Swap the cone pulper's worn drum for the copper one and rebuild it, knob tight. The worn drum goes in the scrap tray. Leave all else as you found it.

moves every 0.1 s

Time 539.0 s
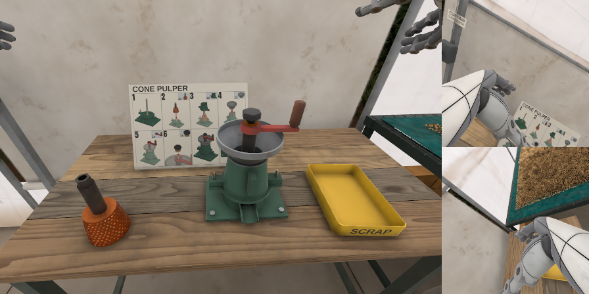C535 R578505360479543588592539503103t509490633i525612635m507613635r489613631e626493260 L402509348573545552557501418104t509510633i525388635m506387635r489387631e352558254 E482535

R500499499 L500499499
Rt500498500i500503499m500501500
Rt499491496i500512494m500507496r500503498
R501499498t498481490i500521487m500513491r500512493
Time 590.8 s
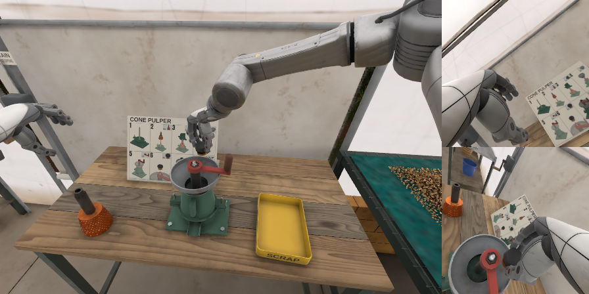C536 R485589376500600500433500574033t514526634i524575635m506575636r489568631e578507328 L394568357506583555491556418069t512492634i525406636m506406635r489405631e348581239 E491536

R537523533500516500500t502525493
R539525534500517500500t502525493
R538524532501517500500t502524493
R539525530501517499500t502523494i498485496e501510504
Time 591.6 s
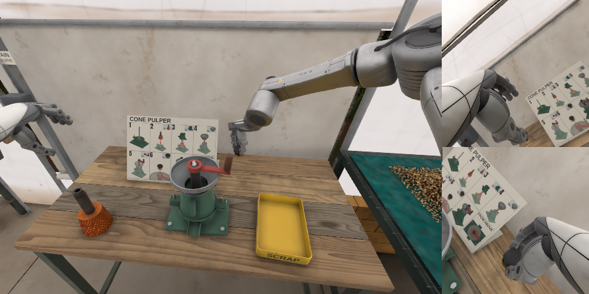C536 R518611402500600500477500597033t514525634i526574636m506575636r489568631e583515330 L394568356506583555491556417069t512492634i525406636m506406635r489405631e348580239 E491536

R547528516500518500500t502523494i498486496
R549528511500517499500t502523494
R548527508501517499500t502523494
R548530506501517499500t502523494e504514503
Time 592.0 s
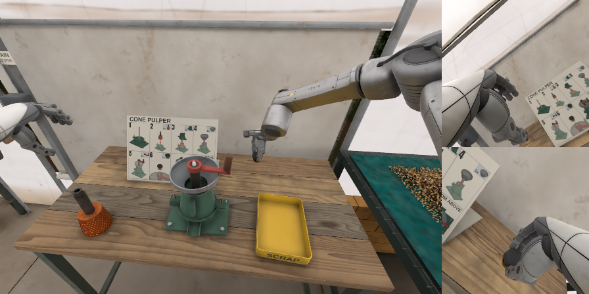C536 R537623407500600499501501600033t514525634i525574636m506575636r489568631e587521330 L394568356506583555491556417069t512492634i525406636m506406635r489405631e348580239 E491536

R545533505501517500500t502523494
R541538504500516500500t502523494e506528506
R534542503500515499500t502523494e505535507
R527546502500514499500t502523494
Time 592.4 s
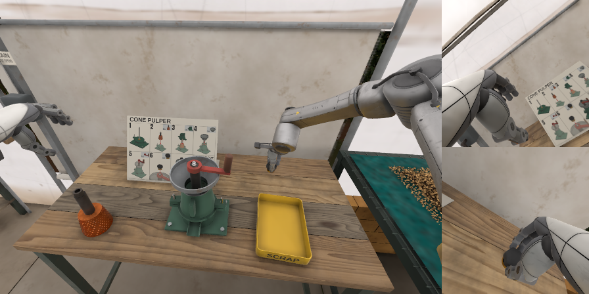C536 R553640409500600499524501597033t514525634i525574636m506575636r489568631e590531332 L394568356506583555491556417069t512492634i525406636m506406635r489405631e348580239 E491536

R518546500501512500500t502523494
R509537499501509500500t502523494
R502525499501505500500t502523494
R500511499500502499500t502523494
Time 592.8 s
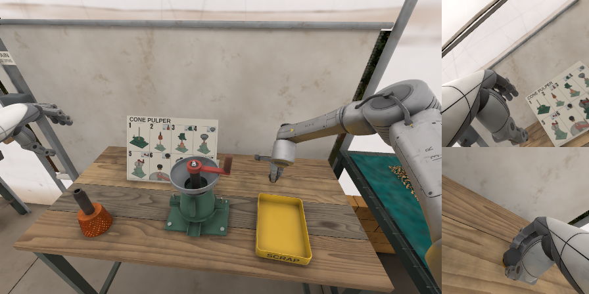C536 R557654409500600499535501594033t514525634i525574636m506575636r489568631e587542335 L394568356506583555491556417069t512492634i525406636m506406635r489405631e348580239 E491536

Rt502523494
Rt502523494
Rt502523494
Rt502523494
Rt502523494
R499499499t502523494
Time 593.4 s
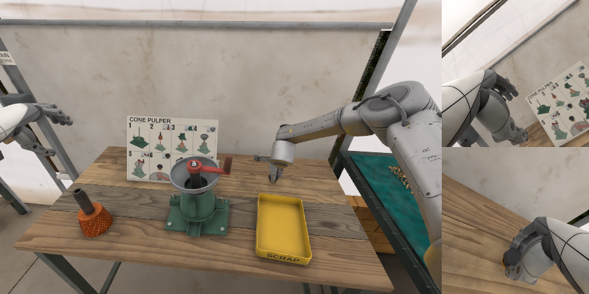C536 R557655409501600499535501594033t514525634i525574636m506575636r489568631e586543335 L394568356506583555491556417069t512492634i525406636m506406635r489405631e348580239 E491536

R499498499t502523494
Rt502523494
Rt502523494
Rt502523494i497485496
Rt502523494
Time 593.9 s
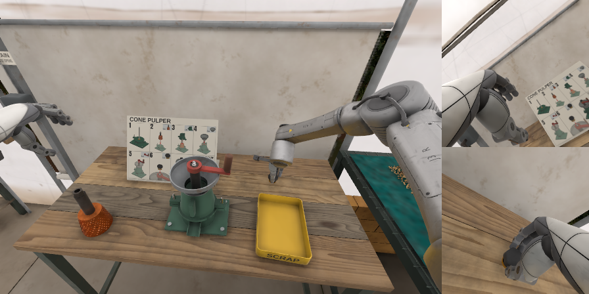C536 R557654409501600499535501594033t514525634i525574636m506575636r489568631e586543335 L394568356506583555491556417069t512492634i525406636m506406635r489405631e348580239 E491536

R500504499t502523494i498485496
R500511499t502524493m501491497
R499513499t502524493
R500511499501500501500t502524493
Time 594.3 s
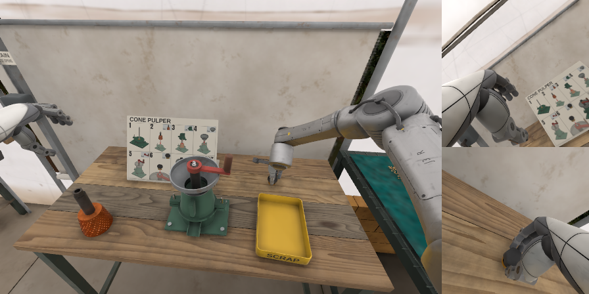C536 R556658409501600499535501594033t514525634i525574636m507575636r489568631e585546336 L394568356506583555491556417069t512492634i525406636m506406635r489405631e348580239 E491536

R500508499t502525493i498484495
R501508499t502522494i498486496
R501505499t501510498i499494499m500496499
Rt500499500i500501500m500501500
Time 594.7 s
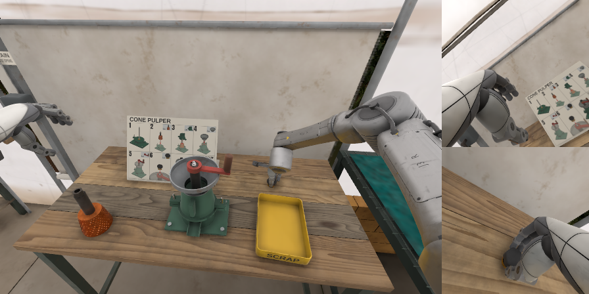C536 R556662409500600500535500594033t514525634i525574636m507575636r489568631e585549336 L394568356506583555491556417069t512492634i525406636m506406635r489405631e348580239 E491536

R500499499r500501500
Ri500501500m500501500
Rt500500499i500501500m500501500r500502500
Rt500499500i500502500m500502500r500503500
Rt499495500i500506500m500506500r500507500
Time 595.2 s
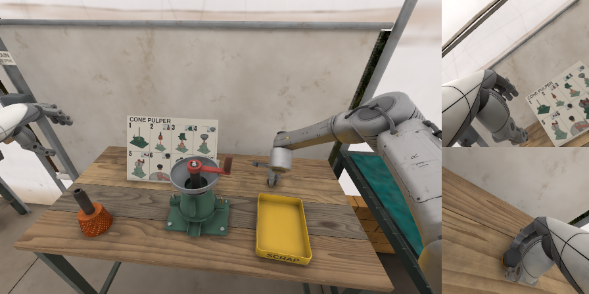C536 R556662409500600500535500594038t514523634i525577636m507578636r489570631e584549336 L394568356506583555491556417069t512492634i525406636m506406635r489405631e348580239 E491536

Rt499493500i500508500m500508500r500512500
Rr500513500
hold
Rt500499500m499500499
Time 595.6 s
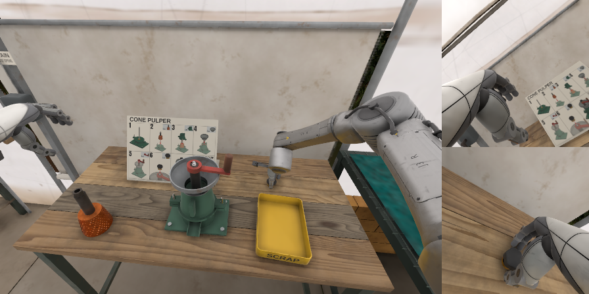C536 R556662409500600500535500594052t513516634i525585636m507586636r489584631e584549336 L394568356506583555491556417069t512492634i525406636m506406635r489405631e348580239 E491536

hold
R501491498
R501479498
R499466497500501500500
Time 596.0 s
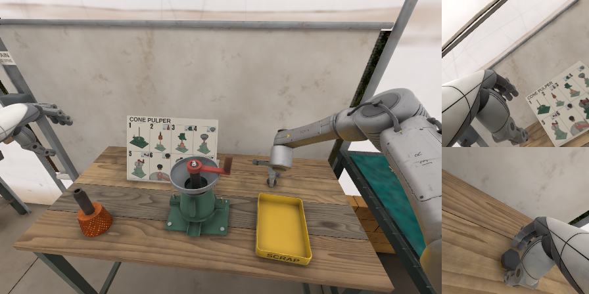C536 R556658409500600500535500594053t513516634i525585636m506585635r489585631e586546336 L394568356506583555491556417069t512492634i525406636m506406635r489405631e348580239 E491536

R497459495499503501500
R494456492499505501500
R492457490498508502500t500501500i500499499r500499500e501472495
R488457487498510503500t501504500i500497499m500497500r500497500
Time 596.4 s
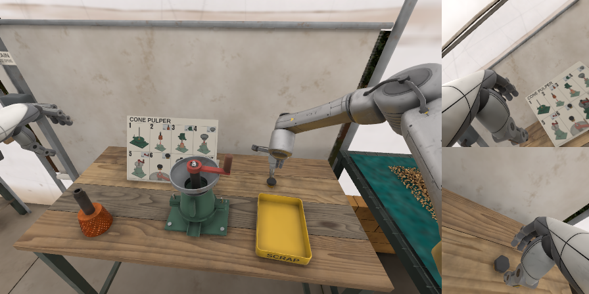C536 R554643407499600500540501592052t513516634i525585636m506585635r489585631e588533333 L394568356506583555491556417069t512492634i525406636m506406635r489405631e348580239 E491536

R485457484497513503500t500507500i499496500m500499500
R482457481497515504500t500501500i500501500r500499500
R481459479496517504500t500501500i500500501r500499500
R480463478496518505500t500510499i500494500m500496500
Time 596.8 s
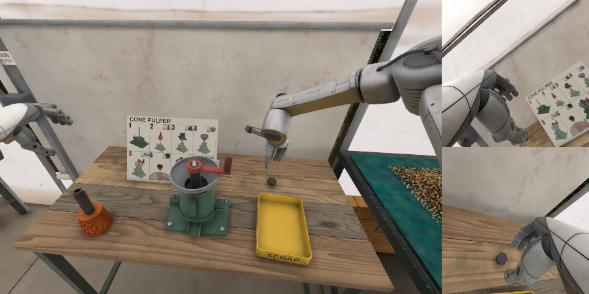C536 R546623400492600497559507581047t514520634i525583635m506584635r489583631e588522330 L394568356506583555491556417069t512492634i525406636m506406635r489405631e348580239 E491536

R480466478496518505500t500501500i500498500m500498500
R480469478496519505500t500498500
R480470478496519504500i500503500e487484498
R480471478496518504500e486484498
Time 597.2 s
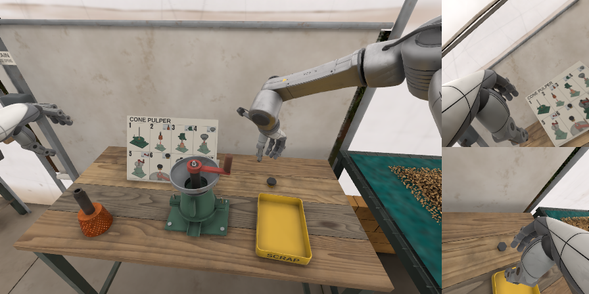C536 R539612392485599496575514564043t514522634i525581635m506582635r489582631e585514329 L394568356506583555491556417069t512492634i525406636m506406635r489405631e348580239 E491536

R480472478496518505500
R480472479497518505500
R481472478497518505500
R481472478496518505500
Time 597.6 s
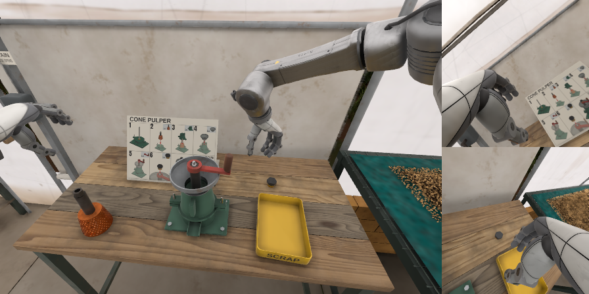C536 R529598383476597497589523540045t514520634i525581635m506582635r489582631e582508327 L394568356506583555491556417069t512492634i525406636m506406635r489405631e348580239 E491536

R480473478496519505500
R479474478496519505500
R477475477496518505500
R477478478497517505500
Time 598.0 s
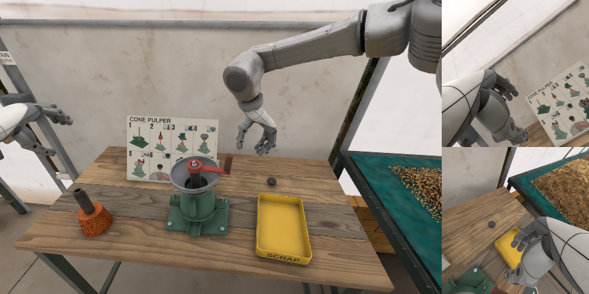C536 R520587374469595499594531514045t514520634i525582635m506582635r489582631e579503325 L394568356506583555491556417069t512492634i525406636m506406635r489405631e348580239 E491536

R477483479497517505500
R480493483497513504500
R484503489498508502500e486502505
R491507495499504501500e489503504
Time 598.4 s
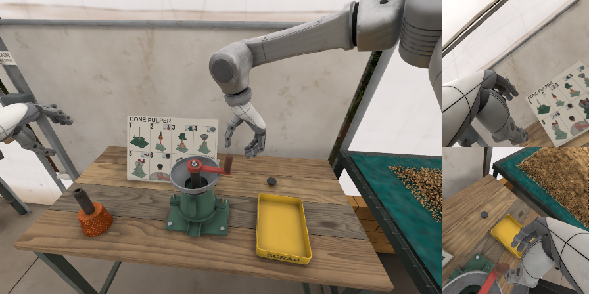C536 R511584367465594503594535495045t514520634i525582635m506582635r489582631e574502326 L394568356506583555491556417069t512492634i525406636m506406635r489405631e348580239 E491536

R497503498499502501500
hold
hold
hold
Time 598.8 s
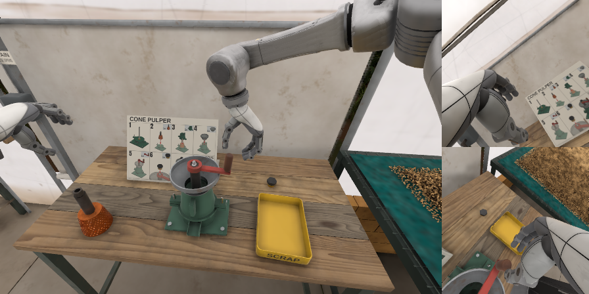C536 R510585367464593503593536493045t514520634i525582635m506582635r489582631e574502326 L394568356506583555491556417069t512492634i525406636m506406635r489405631e348580239 E491536

hold
R497509499
R494518499
R492523498500501500500
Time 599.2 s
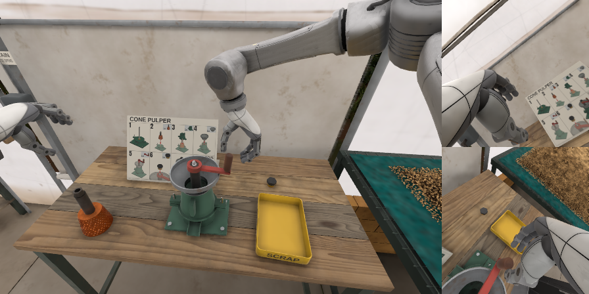C536 R508587367464593502593536493045t514520634i525582635m506582635r489582631e572504328 L394568356506583555491556417069t512492634i525406636m506406635r489405631e348580239 E491536

R492523498
R493520498
R496514498
R499507498
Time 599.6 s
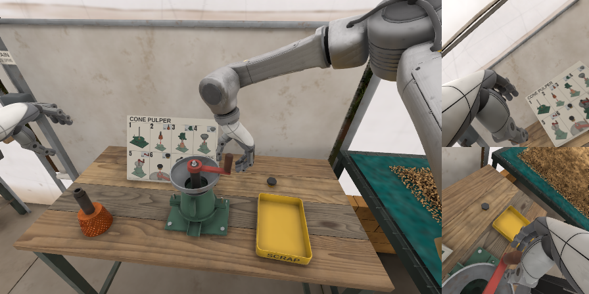C536 R505597366465593503593536492045t514520634i525582635m506582635r489582631e569508330 L394568356506583555491556417069t512492634i525406636m506406635r489405631e348580239 E491536

R501501499500501500500
hold
Rt500502500i500498500m500499500r500498500
Rt501505500i500495500m500495500r500495500
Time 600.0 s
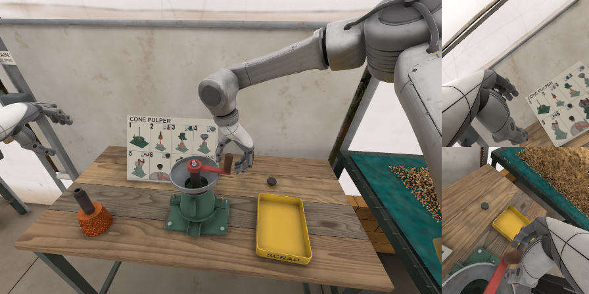C536 R505597367465594503593535492045t514520634i525581635m506582635r489582631e568508331 L394568356506583555491556417069t512492634i525406636m506406635r489405631e348580239 E491536

Rt501508500i500492500m500492500r500491500
Rt502510500i500490500m500490500r500490500
Rt502510500i500489500m500490500r500489500
Rt501509500i500489500m500489500r500489500
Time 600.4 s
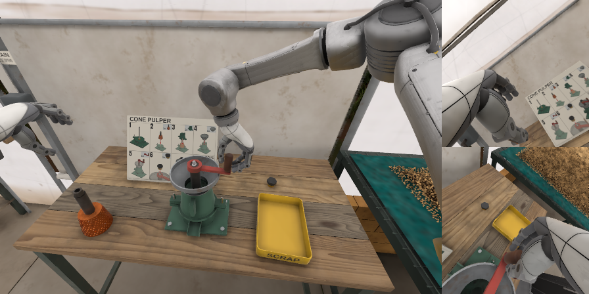C536 R505597367465594503593535492023t515531634i525570636m506571635r489570632e568508331 L394568356506583555491556417069t512492634i525406636m506406635r489405631e348580239 E491536

Rt501509500i500497500m500490500r500494500
Rt500503498i499497498m500501499
Rt501510496i499494497m500500498
Rt501513495i499492497m500499497
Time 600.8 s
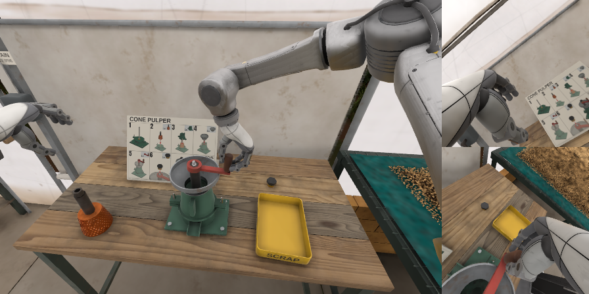C536 R505597367465594503593535492020t515532634i525568635m506568636r489564632e568508331 L394568356506583555491556417069t512492634i525406636m506406635r489405631e348580239 E491536

Rt500510497i499494498m500498499
Rt500510498i499492498m500497499r500499500
Rt500509498
Rt500510497
Rt500510497
Rt501511497
Rt501511497
Rt501511497
R502499499t501512497m500497499
Rt501512497i498492498
Rt501513496i498491497m500496499
Rt501513496
